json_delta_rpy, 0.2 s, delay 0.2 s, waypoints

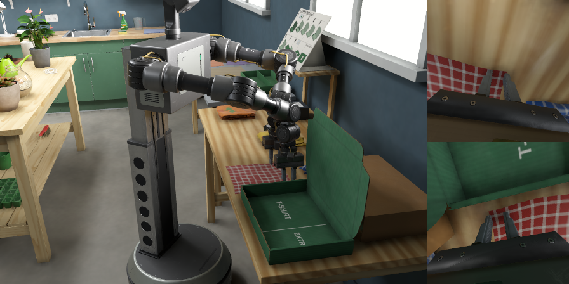R 597 -58 837, 12 -17 -98, -81 -58 0, 25. L 479 111 834, 0 0 -100, 81 58 0, 25. Base. Camera 987 -1444 1658, -43 81 -41, 89 46 -2

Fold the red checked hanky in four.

{"right": {"position": {"x": 0.5, "y": -0.3, "z": -2.8}, "rotation": {"roll": 0.6, "pitch": -0.2, "yaw": 0.0}}, "left": {"position": {"x": 0.1, "y": 0.0, "z": -2.9}, "rotation": {"roll": 0.5, "pitch": -0.1, "yaw": -0.5}}, "base": {"forward": -0.5, "left": 0.0, "turn_left": 0.0}}
